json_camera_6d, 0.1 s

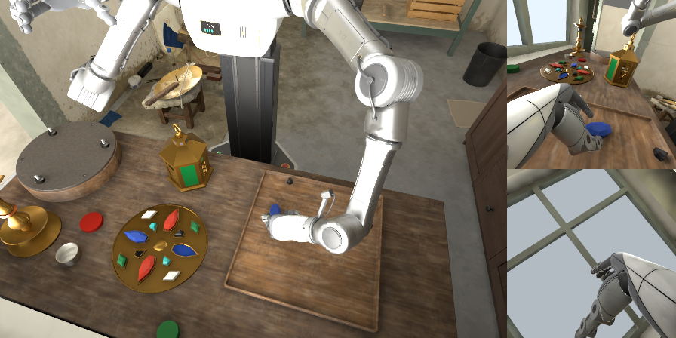R -297 -251 493, 44 77 -47, -85 19 -49, 104, tips 9 -10 133, 25 112 135, 7 113 135, -11 113 131. L 70 130 883, -9 -8 99, 99 -15 7, 24, tips 14 -23 134, 16 -79 135, 7 -47 80, -11 -43 71. Base. Camera 806, -2 -63 -77
{"right": {"position": [-0.297, -0.251, 0.493], "rotation": [0.287, -0.613, -0.737, -0.853, 0.187, -0.487], "gripper": 0.104, "thumb": [0.009, -0.010, 0.133], "index": [0.025, 0.112, 0.135], "middle": [0.007, 0.113, 0.135], "ring": [-0.011, 0.113, 0.131]}, "left": {"position": [0.070, 0.130, 0.883], "rotation": [-0.143, -0.986, -0.088, 0.986, -0.149, 0.074], "gripper": 0.024, "thumb": [0.014, -0.023, 0.134], "index": [0.016, -0.079, 0.135], "middle": [0.007, -0.047, 0.080], "ring": [-0.011, -0.043, 0.071]}, "base": [0.000, 0.000, 0.000]}

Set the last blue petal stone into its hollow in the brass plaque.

{"right": {"position": [-0.297, -0.251, 0.493], "rotation": [0.286, -0.613, -0.736, -0.853, 0.186, -0.487], "gripper": 0.104, "thumb": [0.009, -0.010, 0.133], "index": [0.025, 0.112, 0.135], "middle": [0.007, 0.113, 0.135], "ring": [-0.011, 0.113, 0.131]}, "left": {"position": [0.069, 0.130, 0.886], "rotation": [-0.143, -0.986, -0.087, 0.986, -0.150, 0.075], "gripper": 0.024, "thumb": [0.014, -0.023, 0.134], "index": [0.016, -0.079, 0.135], "middle": [0.007, -0.047, 0.080], "ring": [-0.011, -0.043, 0.071]}, "base": [0.000, 0.000, 0.000]}
